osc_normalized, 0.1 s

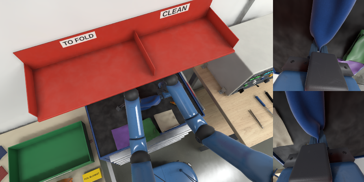R 627 -67 23, 7 8 -100, 99 8 7, 11. L 613 123 19, 8 -5 -100, -99 -7 -7, 12. Base. Camera 249 197 991, 43 -11 -90, -29 -96 -2

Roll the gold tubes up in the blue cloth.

[0.000, 0.000, 0.000, 0.000, 0.000, 0.000, 0.87, 0.000, 0.000, 0.000, 0.000, 0.000, 0.000, 0.84, 0.000, 0.000, 0.000]
